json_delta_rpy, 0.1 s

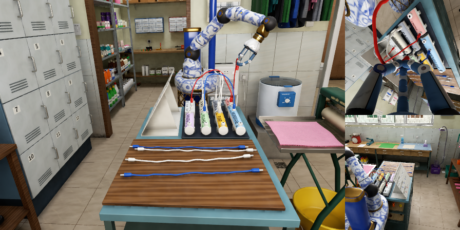R 418 275 1105, 0 -56 -83, 92 33 -22, 0, tips 0 -8 148, 5 4 147, -8 7 148. Base. Camera 1814 14 1345, -92 -9 -37, -8 100 -4

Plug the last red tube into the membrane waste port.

{"arm": {"position": {"x": 12.8, "y": -5.6, "z": -24.8}, "rotation": {"roll": 0.9, "pitch": 2.7, "yaw": -0.1}}}
